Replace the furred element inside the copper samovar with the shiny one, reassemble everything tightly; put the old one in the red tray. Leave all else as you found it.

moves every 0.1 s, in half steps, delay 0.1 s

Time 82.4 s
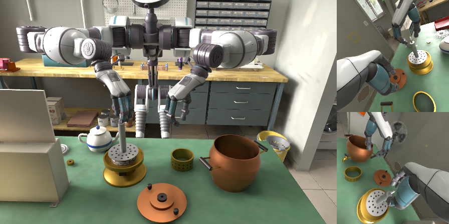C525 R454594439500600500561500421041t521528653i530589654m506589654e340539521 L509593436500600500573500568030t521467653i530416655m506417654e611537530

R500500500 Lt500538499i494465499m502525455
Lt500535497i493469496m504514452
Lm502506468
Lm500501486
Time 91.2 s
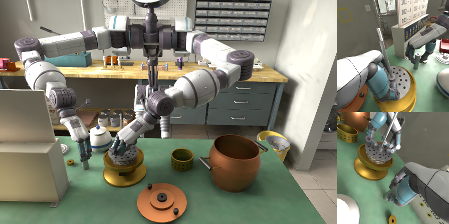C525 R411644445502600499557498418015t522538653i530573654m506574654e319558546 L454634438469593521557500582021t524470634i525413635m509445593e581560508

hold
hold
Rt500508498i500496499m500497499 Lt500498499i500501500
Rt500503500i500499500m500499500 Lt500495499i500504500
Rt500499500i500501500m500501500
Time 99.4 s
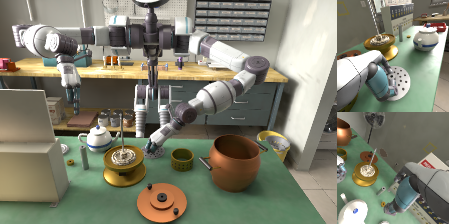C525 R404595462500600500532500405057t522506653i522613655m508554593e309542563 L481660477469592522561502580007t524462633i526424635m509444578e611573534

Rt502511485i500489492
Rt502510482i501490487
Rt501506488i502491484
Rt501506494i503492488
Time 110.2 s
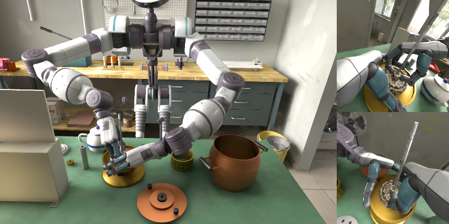C525 R452640439537593501501500400009t523537632i528579635m508554586e336568527 L455643437441560553566498575119t525529643i531353643m504359646e575589513

Rm500500496 Lt495479508i498527509m503509503
Lt495481507i498525509m503508502
Rt504518492m500500497 Lt495484506i498524509m503507502
R505496503 Lt495488505i498522508m503506502
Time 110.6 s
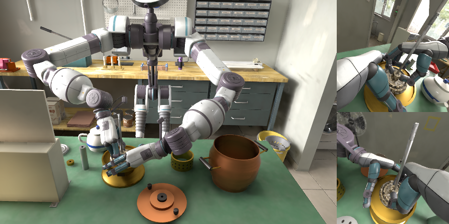C525 R452640439537593501501500400009t523537633i527579635m508554582e336568527 L455643437441560553566498575119t525529643i531353643m505358646e575589513

R505492503m500501498 Lt495491503i497520507m503505501
R504484501 Lt495493503i497518507m503504501
R504474499m500502499 Lt495495502i497516506m503502500
R504462499 Lt494496501
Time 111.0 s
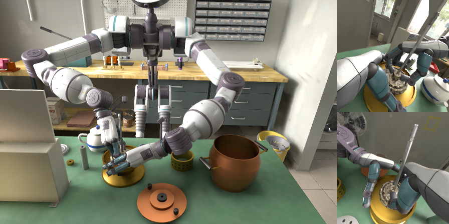C525 R453639439537593501501501400010t524537633i526579636m508555580e336568527 L455643437440560553566499575119t525530643i532353644m505359646e575589513

R504452501 Lt494497501
R502442502 Li496516506
R502438502e496470499 Lt495498501
R502440500e497470496 L503504504498500502500t496498501
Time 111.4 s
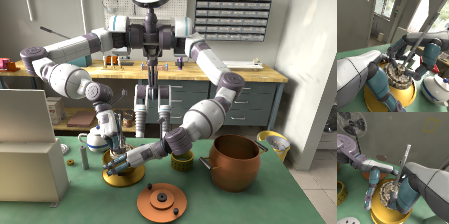C525 R453631439537593501501501400010t524537633i526579636m508556579e336565527 L455643437440560553566499575119t524530643i531353644m506358646e575589513

R502446500e497472496
R502448502e496476499
R502444502e498474498
R502446502e498476498
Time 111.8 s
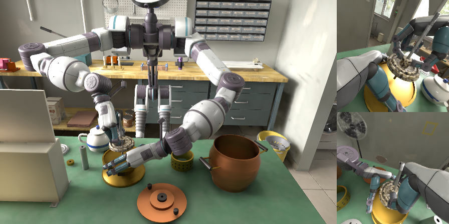C525 R453622439537593501501501400010t524537633i526579636m508556579e335560527 L455643437440560553566499575119t524531643i531353644m506358646e575590513

R502446502e498478498
R502448502e500478498
R504446499e498476498
R504446499e500476498
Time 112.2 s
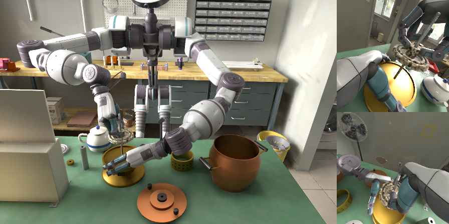C525 R452613439537593501501501400010t524537633i526579636m508556579e334556527 L455643437440560553566499575119t525531643i531353644m506358646e575590513

R502446502e500476498
R504444499e500476498
R502448500e500478498
R504446499e500476498
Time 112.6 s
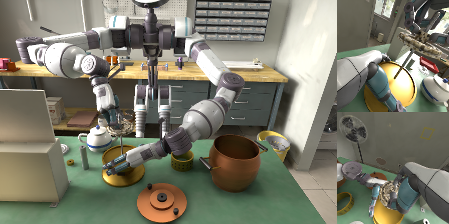C525 R452604439537593501501501400010t524537633i526578636m508556579e334552527 L455643437440560553566499575119t525531643i531354644m506358646e575590513

R504446499e502476498
R504446499e502476498
R504446499e502476498 L506504501
R502446500e502476498
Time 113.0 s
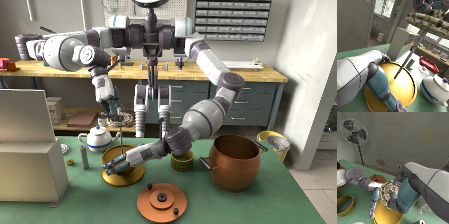C525 R453595439537593501501501400010t524537633i526578636m508556579e334548527 L455643437440560553566499575119t525531643i531354644m506358646e575590513

R502446500e504478497
R502446498e504478497
R502448498e500478500
R491460504e491482508
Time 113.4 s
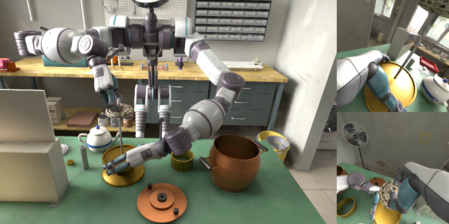C525 R453585439538593501501500400010t525537633i526578636m508556579e334544527 L455643437440560553566499575119t525531643i531354644m506358646e575590513

R471472510e482488520
R449486518e463496540
R431496524e452502555
R416510529500502500500e444508566
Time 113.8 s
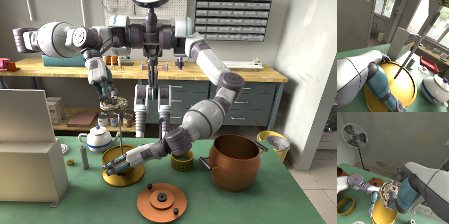C525 R446581441537593501501500400010t526537633i526578636m508556579e330542531 L455643437440560553566499575119t525531643i531354644m506358646e575589513

R409514533e440510577
R403518534e440508586
R397520535e444508589
R395528535e447510592 Lt496497500m503503501
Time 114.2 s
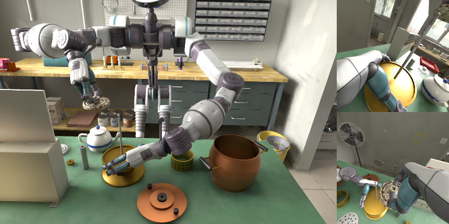C525 R427584448537593500500500400010t526537633i526578636m508556579e318543546 L455643437440560553566499575119t525531643i530353644m506358646e575589513

R395528537500502500500e452510595
R397532537e458508594
R395536535e462506595 Lt496497501i498518507m503504501
R397540535 Li498519507m503505501
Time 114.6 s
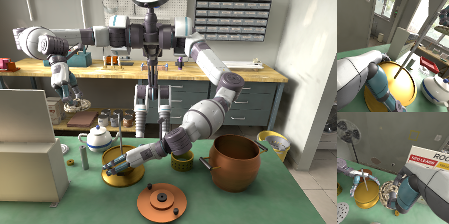C525 R405591455537593499500499400010t526537633i526578636m508556579e308545565 L455643437440560553566499575119t525529642i530353643m506358646e575589513

R399542535500502500500
R401548536 Li497518507
R403550534
R405552533 Lt498498501m502503501
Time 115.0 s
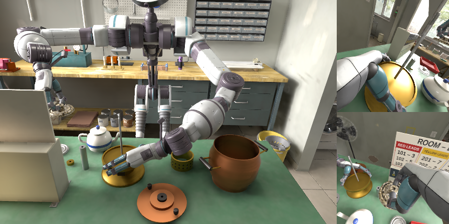C525 R384600462538593499499500400010t526537633i526578636m508556579e302546584 L455643437440560553566499575119t524529643i531354644m507359646e574589514

R407556533502502500500 Li497518507
R407560533 Lt498499500i497517506
R408562531 Lt498500500i497515506m502503501
R410564530 Lm502502501
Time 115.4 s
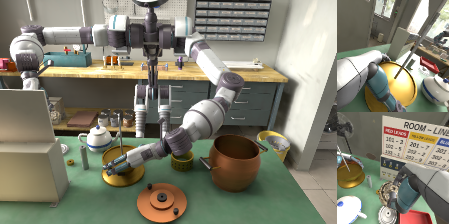C525 R365612469538593500498500400010t526537633i526578636m508556579e300546598 L455643437440560553566499575119t524529643i531354644m507359647e574589514

R410566530500502500500e498500543
R413566532e500502539 Lt498500500i498513505m502501500
R414566531e498502529 Lt498501500
R418560527e498498521 Li498512505m501501500
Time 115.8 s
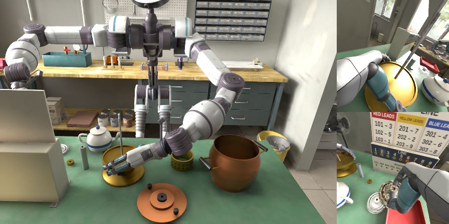C525 R347626475538592499497500400010t526537633i526578636m508556579e299546607 L455643437440560553566499576119t524530643i531354644m507359647e575590513

R424564526500502502500e498500513
R433562524e498502511
R441562522e500506502 Le500496502
R456554515
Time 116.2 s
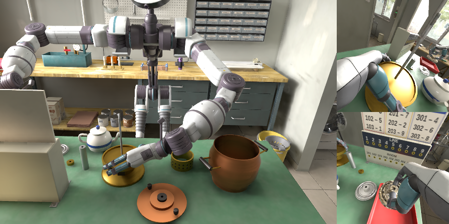C525 R332639480538593499497500400010t526537633i526578636m508556579e299546611 L455643437440560553566499576119t524531643i531354644m507359647e575590513

R471546508
R487534507
R496512503t500518492i504480488 Lt498499500m502501500
hold
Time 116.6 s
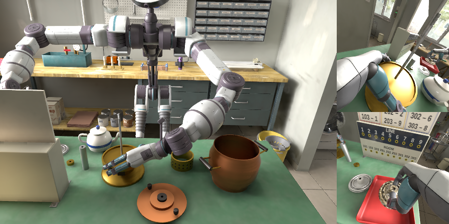C525 R326647482538593499497500400010t526537633i526578636m508556579e299547610 L455643437440560553566499575119t525531643i530354644m506358647e575589513

Lm501501500
Lt497498500i498515506m501502500
R507508503496500499500 Lt497494503i498519507m501504501
R513520505493500497500
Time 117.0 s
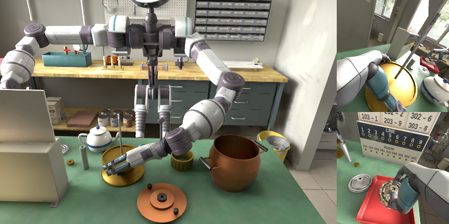C525 R326647482537593499497500400010t524537633i528578636m508556579e299547610 L455643437440560553566499575119t525530642i530354644m506358647e575589513

R513530505493500497500 Li498517507
R509532502 Lt497496501i498516506m501502500
R504532501 Lt497498500i499515505
R502530502 Lt497499500i499514505m502501500
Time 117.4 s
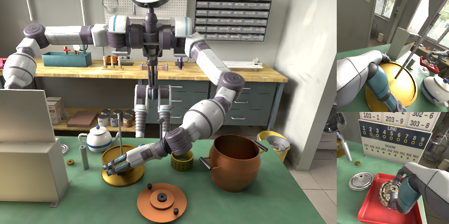C525 R329653482539592495497497400010t524537633i528578636m508556579e299548608 L455643437440560553566499575119t525530643i530354644m506359647e575589513

R500524502 Li499514505
R498516500 Li498515506m501503501
R500506500 Lt497497501i498517507
R502502500t503518492
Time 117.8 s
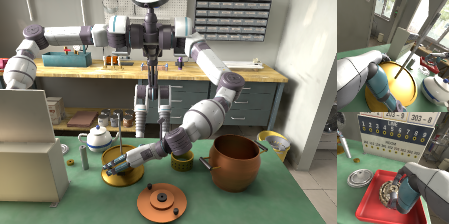C525 R329658482539592496497497400010t524537633i528578636m508556579e299549606 L455643437440560553566499575119t525530643i531354644m507358646e575589513

Lt497498501
hold
R502504502t503516493i502481489 Lt496498501i499514505
Rt501507498i500491496 Lt499500500i499506502m501500500
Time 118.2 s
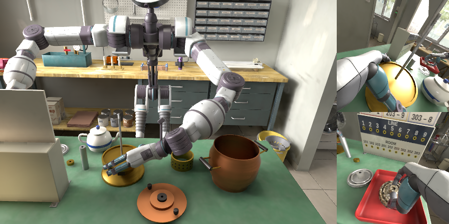C525 R329658482539592496497497400010t524537633i528578636m508556579e299549606 L455643437440560553566499576119t524529643i530355645m506360647e575589513

Rt499500500i500499500 Lt501500500i500499500m500499500
Rt500499500i500501500 Lt499501499i500499499m500499499
Rt500499500 Lt498501499m500499499
Rt500499500i500501500 Lt498502499i500501500m500499499
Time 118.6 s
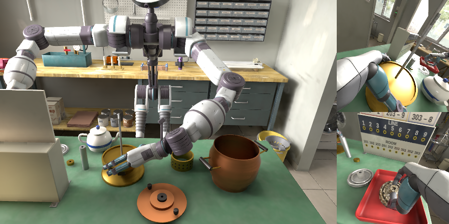C525 R329658482539592496497497400012t524536633i528580636m508556579e299549605 L455643437440560553566499575119t525530643i531351643m506357646e575589513

Rt500498500i500501500 Lt500503498i500500499m500498498
Rt500493502i499506499m500499502 Lt500507496i499496496m500494495
Rt500490502i498510499m500499507 Lt498508491i499493492m500489490
Rt500494500i497508499m500498509 Lt497509487i499490488m500486488
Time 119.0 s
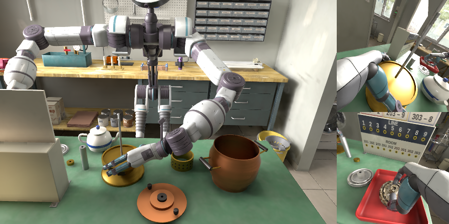C525 R329659482539592496497497400019t524531634i528584636m508555580e299549605 L455643437440560553566499575119t525536639i530349639m506353642e575589513

Rt500498499i498503500m500499509 Lt497505490i500494493m500491492
Rt500501499i499499500m500500506 Li500498498m500496497
Rm500501504
Lm500500501
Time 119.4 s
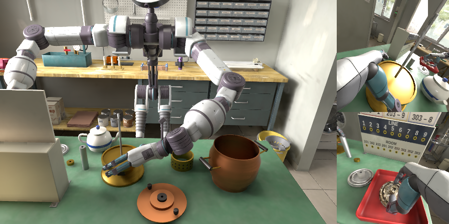C525 R329658483539592495497497400024t524527633i525589635m508554591e299549605 L456643438440560553566500575119t520541632i530342631m506342633e576589514

R500500498 Lt501503495
Rm500500501 Lt502503495
L498500498t502504495
R500486500 L505490493t503504495
R500468500 L514476487t503504495
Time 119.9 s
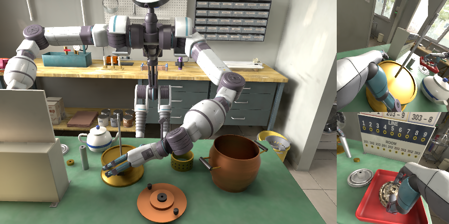C525 R329658482539592496497497400023t524528633i525588635m508555593e299549605 L456643437440560553566499575119t519542631i530342632m506342634e575589513

R506456499 L531456482495500497500
R518454496 L545440483490502492500t502501499
R545460491502498500500 L559428488484502483500t502500500e549428500
R573470485502494500500 L566428495477504476500e558412505
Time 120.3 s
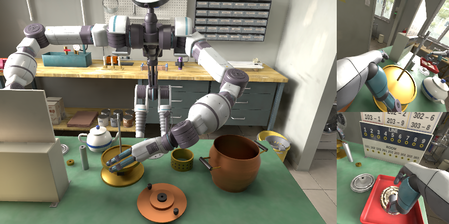C525 R331650482539592495497497400023t524528633i525588635m508555593e299547609 L463633434443565550566500575119t520542631i530342632m506342634e579584513

R598480480502492502500 L567430501474504473500e561406508
R608490478502492502500 L566436503474504473500e556412513
R610498478504494501500 L564438504474504473500e552416516
R604502477502494502500 L562436504474504473500e547418519
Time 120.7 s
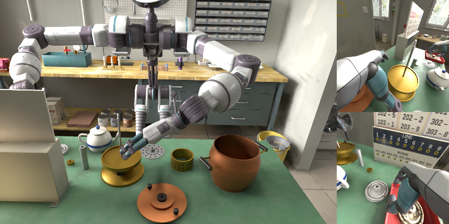C525 R351646478538592499502498400023t524528633i525588635m508555593e299548604 L477620434457582538568501573119t521542632i530342632m506342634e591567515

R582510484502494502500 L562440506474506471500e543422522
R555516489 L562438506474506471500e540424525
R527516495 L563440508474504471500e541430531
R510508498 L561438508474504473500e537434531
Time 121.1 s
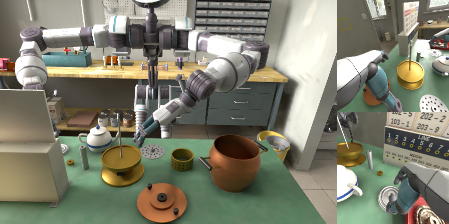C525 R366649475537593502505500400023t524528633i525588635m508555593e300551595 L490609434476594523570501571119t521542632i530342632m506342634e600551520

L561440508474506473500e533440530
L558444507476504474500e531446531
L548458505479504478500
L535466503485502485500
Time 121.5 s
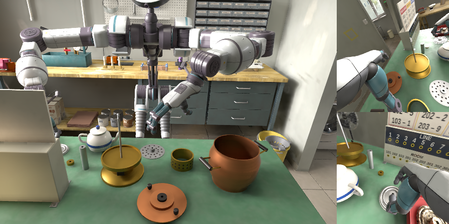C525 R366649475537593502505500400023t524528633i525588635m508555593e300551594 L503597435494600505572501569119t521542632i530342632m506342634e607538526

L521482502492502489500
hold
hold
hold
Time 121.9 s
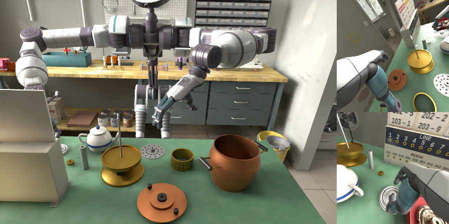C525 R366649475537593502505500400023t524528633i525588635m508555593e300552594 L507594435500600500573500568119t521542632i530342632m506342634e610535529

hold
Lt500499501i499502503m500503501
Lt501493508i497509510m499524507
Lt502485514i494514513m500574498
Lt498477516i493522515m502592469
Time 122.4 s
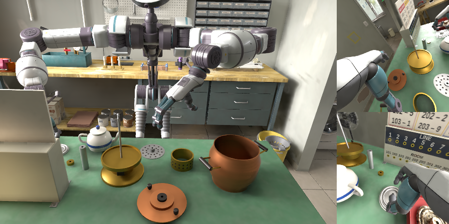C525 R366649475537593502505500400023t524528633i525588635m508555593e300552594 L507594435500600500573500568119t521540634i529344636m506349636e610535529

Lt502480512i495522512m503571454
Lt503487507i498514507m502530464
Lt501494503
Lt498498501m501502495
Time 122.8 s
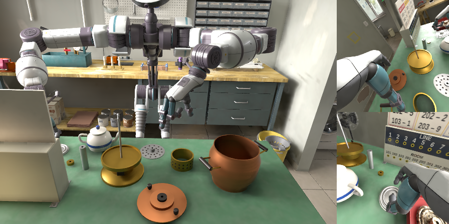C525 R366649475537593502505500400023t524528633i525588635m508555593e300552594 L507594435500600500573500568089t523516651i522369652m508444598e610535529

hold
hold
Lm500500499
hold
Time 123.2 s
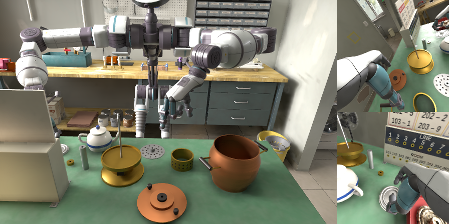C525 R366649475537593502505500400023t524528633i525588635m508555593e300552594 L507594435500600500573500568086t521514652i522370653m509446593e610535529

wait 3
R498518498 Lt500491501i499511502
R496536499 Lt500488501i499514502
R496544499 Lt500486501i500515501
R498538498 Lt500489500i500511500
R500528500 Lt500489500i500510500
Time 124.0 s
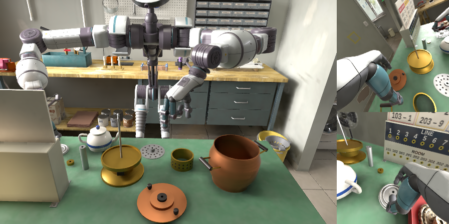C525 R366655475538593502505500400023t524528633i525588635m508555593e301553592 L507594435500600500573500568066t522502653i521384655m509446593e610535529

R502522502 Lt500490500i500510497
Lt500490496i501511491
R500504500 Lt501489489i502510486
Lt502489484i503509484
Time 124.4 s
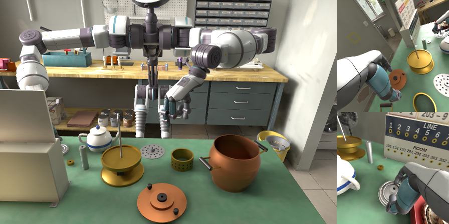C525 R366659475538593502505500400023t524528633i525588635m508555593e301554590 L507594435500600500573500568046t522489652i522399651m509446593e610535529

Lt502493487i502509490
Lt501494490i501503495
Lt500495495i500503499
Li500503500
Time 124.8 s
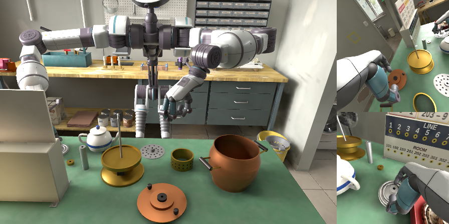C525 R366660475537593502505500400023t524528633i525588635m508555593e301554590 L507594435500600500573500568028t524477636i525410635m509446593e610535529

hold
Lt500499500
Rt500501500i500498500
Rt500505500i500495500 Lt501497500i501503499m500500499
Ri500495500 Lt500499500i500500499m499500500
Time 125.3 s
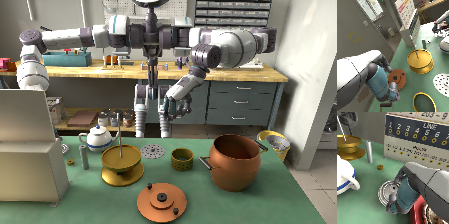C525 R366659475537593502505500400023t524528633i525588635m508555593e301554590 L507594435500600500573500568023t524473633i525413635m509446593e610535529

Ri500495500 Lt500498500i500499500m500500501
Rt500502500i500495500 Lm500500501
Ri500495500
Rt500502500i501495500
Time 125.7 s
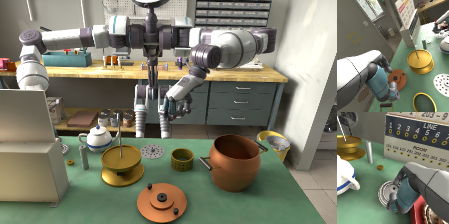C525 R366659475537593502505500400015t524533633i526582635m508555593e301554590 L507594435500600500573500568021t524470633i525413635m508446593e610535529

Rt500503500i500498500
Rt500501500i500498499
Rt501504498i501495497m500500497
Rt501507497i502492496m500499496
Ri502492496
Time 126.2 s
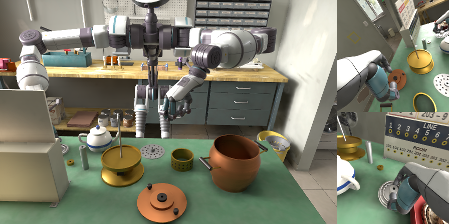C525 R366659475537593502505500400012t524534633i526579635m508555592e301554590 L507594435500600500573500568020t524470633i525413635m508446593e610535529

Rt501508497i502491496m500500496
Ri501491497m500500496
Rm500500496
Rm500500496
